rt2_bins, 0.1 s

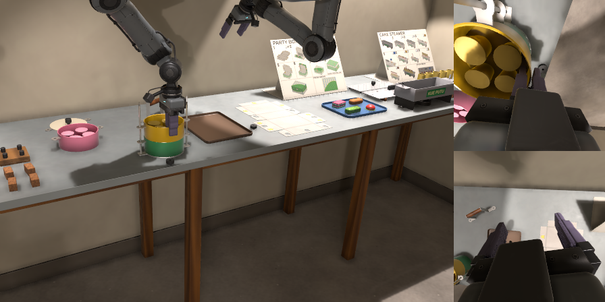R 490 -246 1138, 56 0 -83, 0 -100 0, 94. L 238 275 898, 0 0 -100, -97 24 0, 14. Base. Camera -898 1161 1469, 64 -65 -41, -70 -71 4

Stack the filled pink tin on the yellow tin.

0 128 128 128 128 128 128 0 128 128 133 128 128 128 218 128 128 128
